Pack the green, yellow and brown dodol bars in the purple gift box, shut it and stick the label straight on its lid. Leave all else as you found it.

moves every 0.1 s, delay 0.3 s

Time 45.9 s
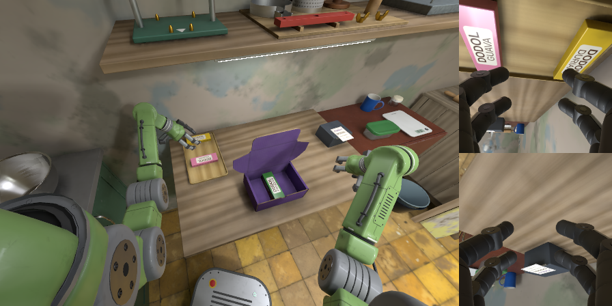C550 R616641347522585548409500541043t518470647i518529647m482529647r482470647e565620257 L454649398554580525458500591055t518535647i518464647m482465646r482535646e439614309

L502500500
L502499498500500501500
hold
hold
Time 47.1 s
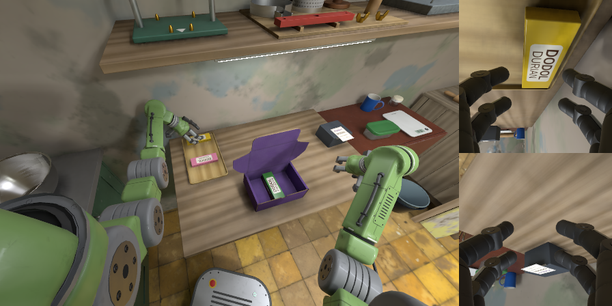C550 R616641347522585548409500541043t518470647i518529647m482529647r482470647e565620257 L458659414552580530459493591055t518535647i518464647m482465646r482535646e440609320

L501501496499502500500
L501500494497504499500
L500499492496505499500
L500500490496506499500t500497499
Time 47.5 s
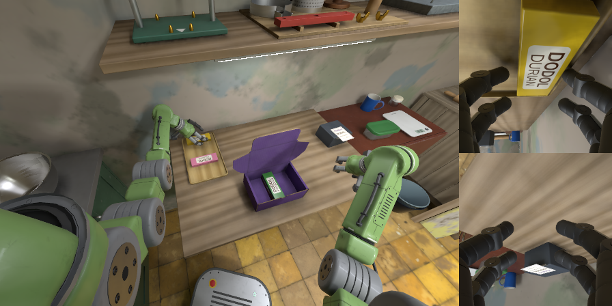C550 R616641347522585548409500541043t518470647i518529647m482529647r482470647e565620257 L461663416551580532458491590055t518536647i518464647m482465646r482535646e442611320

L500500490496507499500t500496499
L501499491496507499500t500495499
L501500493t501494499
L501501496
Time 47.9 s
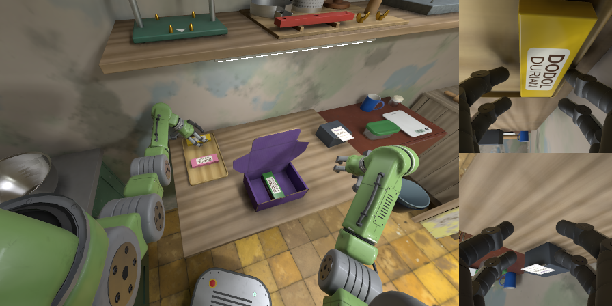C550 R616641347522585548409500541043t518470647i518529647m482529647r482470647e565620257 L461664414554581524464496593058t518538647i518464647m482465646r482535646e441607322

L500502499499501500500t501494499
L500504500t500494500
L500504499t500494500
L500505499
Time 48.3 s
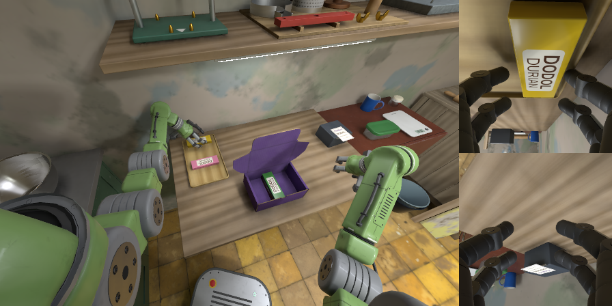C550 R616641347522585548409500541043t518470647i518529647m482529647r482470647e565620257 L461663412556581518470499595057t518537646i518464647m482465646r482535646e440605324

hold
hold
Lt501499501
hold
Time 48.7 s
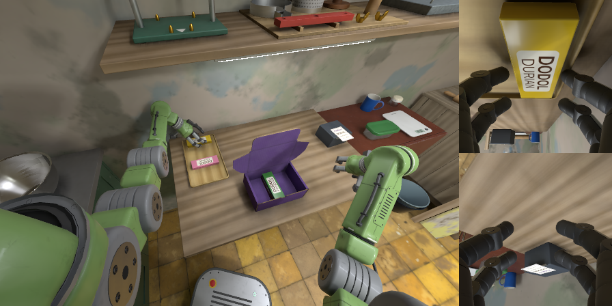C550 R616641347522585548409500541043t518470647i518529647m482529647r482470647e565620258 L461664413556581518471499596053t518533646i518464647m482465646r482535646e440602327

L501504496t501500501
L501499495t501501501
L501495495
L501495496t501500500
L501497496
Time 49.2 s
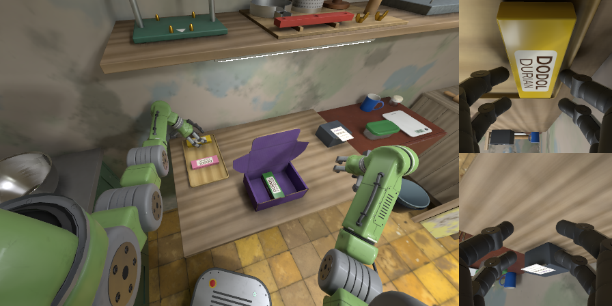C550 R616641347522585548409500541043t518470647i518529647m482529647r482470647e565620258 L461664413556581518471499596052t518533647i518464647m482465646r482535646e440602327

L502498495
L502499494
L502500493t500498499
L502500493
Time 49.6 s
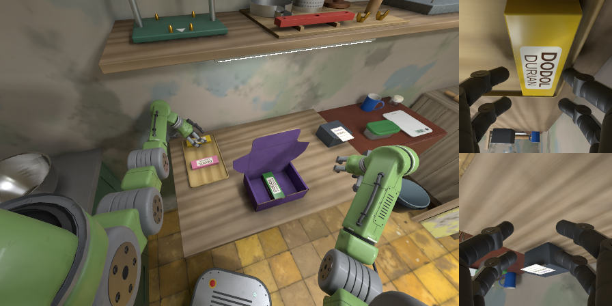C550 R616641347522585548409500541043t518470647i518529647m482529647r482470647e565620257 L461663411556581517471500596055t519536647i518464647m482465646r482535646e440603325

L502501492
L502501493t500497499
L502501493t500496499
L502501494t499495499
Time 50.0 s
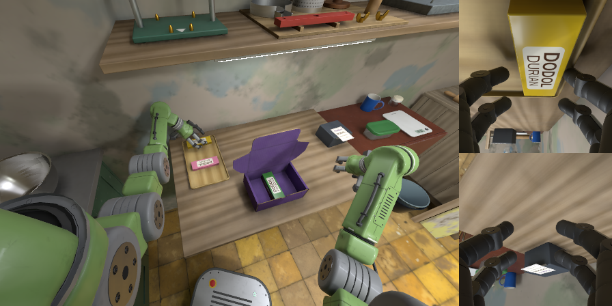C550 R616641347522585548409500541043t518470647i518529647m482529647r482470647e565620257 L462663410556581517471500596056t519536647i518464647m482465646r482535646e441606323

L501502496
L501502498
L500503500t500495500
L500503501
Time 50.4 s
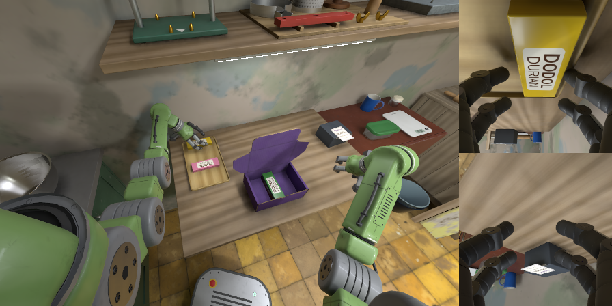C550 R616641347522585548409500541043t518470647i518529647m482529647r482470647e565620257 L463663408556581517471499596056t518536646i518464647m482465646r482535646e441609321

L500504500
hold
hold
L501505499501500500500t501500501i500503500m500502500r500497500
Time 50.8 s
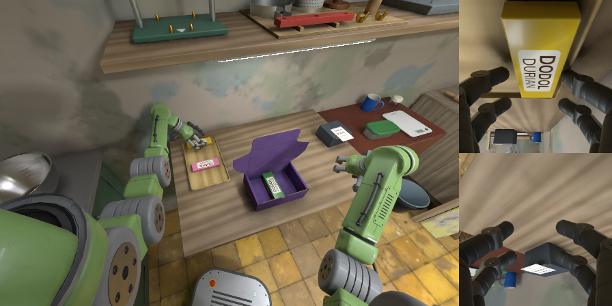C550 R616641347522585548409500541043t518470647i518529647m482529647r482470647e565620257 L462664409556581518471499596052t518533646i518464647m482465646r482535646e441608322

L500505499502500500500t501501501i500508500m500508500r500492500
L500505498501500500500i500512500m500512500r500488500
Lt501500501i500501500m500501500r500499500
L501505498t501493499i500506498m500505498r500495498
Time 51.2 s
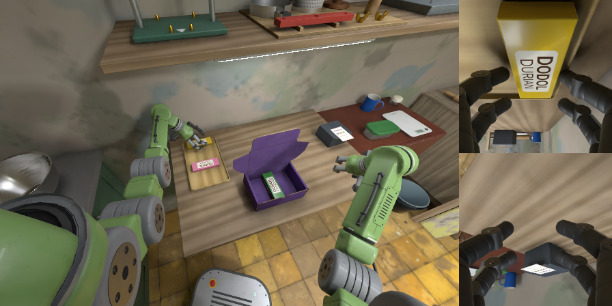C550 R616641347522585548409500541043t518470647i518529647m482529647r482470647e565620258 L462664410555581520471497596049t518531646i518466647m482466646r482534646e441608322

Lt500487497i500512496m500511496r500489496
Lt500485496i500519494m500517495r500483495
hold
Lt501484497i500519495m500508498r500492498
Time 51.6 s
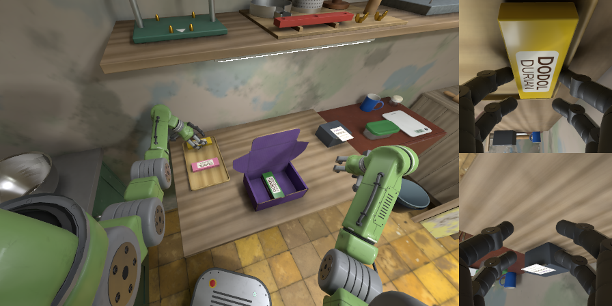C550 R616641348522585548409500541043t518470647i518529647m482529647r482470647e565620258 L462664410555581521471495596043t518530646i518471646m482473646r482526646e441610321

hold
L501503497
L501500497
L501496496
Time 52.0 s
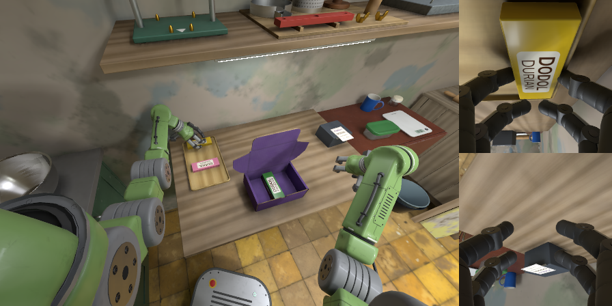C550 R616641347522585548409500541043t518470647i518529647m482529647r482470647e565620258 L462664410555581521471495596041t518529646i518473646m482488641r482511641e441610321

L502491494
L503487492
L503486489t500489497i500513496m500494502r500506502
L503488488t500494499i500508498m500489504r500511504
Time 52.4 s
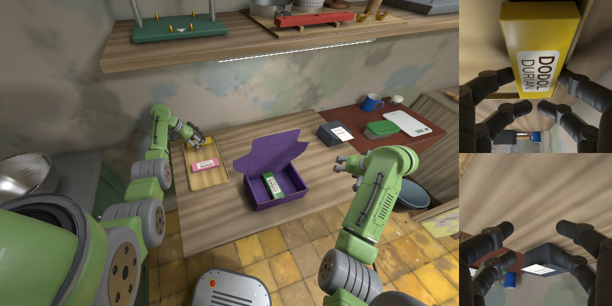C550 R616641347522585548409500541043t518470647i518529647m482529647r482470647e565620257 L462663408555581520471496596041t519529646i518472646m482489641r482510641e441610320

L502493492500500500500t500493498i500509498m500491503r500509503
L501497496t500491498i500512497m500497501r500503501
Lt500490497i500515496m500503499r500497499
Lt500488497i500517496m500506498r500494498
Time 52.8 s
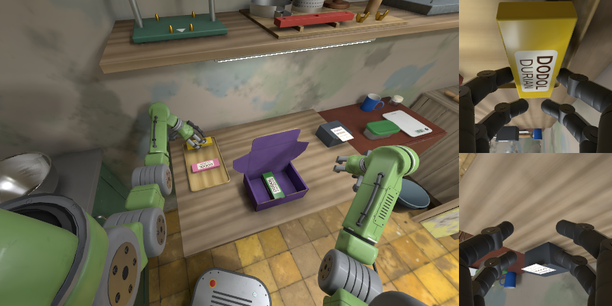C550 R616641347522585548409500541043t518470647i518529647m482529647r482470647e565620257 L463658405555581520471496596042t519529647i518471646m482483644r482517644e442612317

L500500499t500486496i500520494m500508497r500492497
L500504499i500521494
L500508499
L500510499
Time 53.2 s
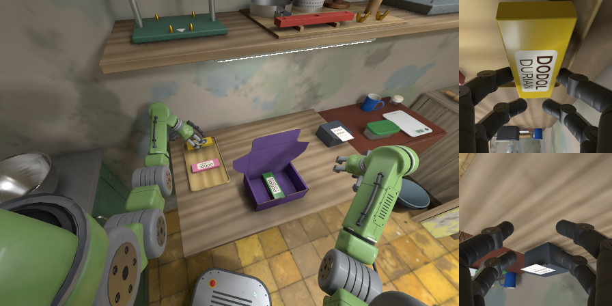C550 R616641347522585548409500541043t518470647i518529647m482529647r482470647e565620257 L464658404555581520471497596041t519528646i518471646m482484643r482515643e442613316

L500508499
L500505499
L500503498
hold
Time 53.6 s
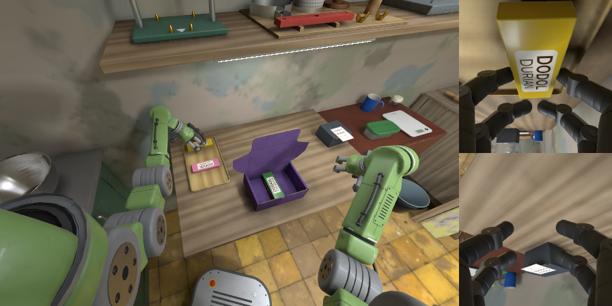C550 R616641347522585548409500541043t518470647i518529647m482529647r482470647e565620257 L464662405555581520471497596041t519528646i518471646m482489641r482510641e442613316

hold
hold
L500500499498500500500t500489497i501515496
L500500498497500499500t500496499i500505499
